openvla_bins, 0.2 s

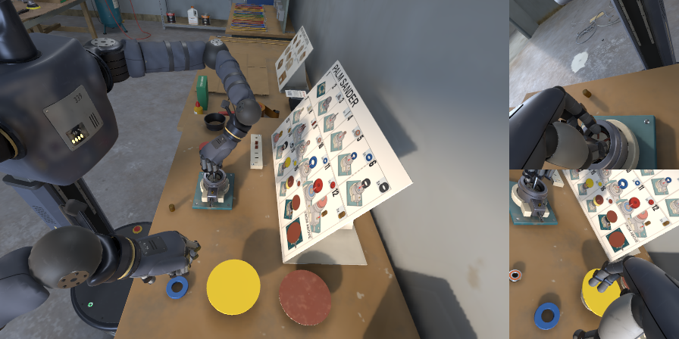R -169 194 507, -6 71 70, 78 -40 47, 60, tips 15 9 124, 24 84 126, 6 84 125, -10 40 66, -22 39 59. L -133 1 807, -11 71 70, 83 -32 45, 4, tips 15 -34 125, 15 -60 126, 6 -45 71, -10 -40 63, -22 -39 57. Base. Camera 656, 6 -71 -70

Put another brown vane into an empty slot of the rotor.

128 128 128 128 128 128 160 128 128 128 128 128 128 128 128 128 128 128 128 128 128 128 130 112 115 128 127 127 10 128 128 128 128 128 128 128 128 129 128 128 129 128 128 129 128 128 128
